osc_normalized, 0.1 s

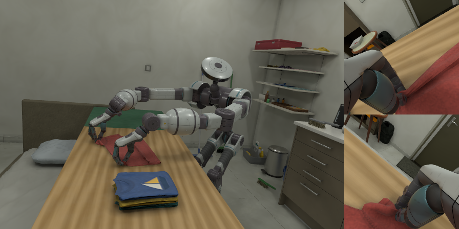R 1012 -268 22, 1 0 -100, 90 -44 1, 0, tips 20 47 154, 31 63 155, 5 61 154. L 1068 74 20, 3 -1 -100, -89 45 -3, 0, tips 20 -51 151, 25 -71 154, 5 -65 153. Base. Camera 1770 971 551, -74 -64 -22, -67 74 11

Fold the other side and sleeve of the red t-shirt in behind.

[0.000, 0.000, 0.014, 0.000, 0.000, 0.000, 1.00, 0.000, 0.000, 0.000, 0.000, 0.000, 0.000, 0.000, 0.000, 0.000, 0.002, 0.000, 0.008, 0.000, 0.000, 0.000, 1.00, 0.000, 0.000, 0.000, 0.000, 0.000, 0.000, 0.000, 0.000, 0.000, 0.000, 0.000, 0.000]
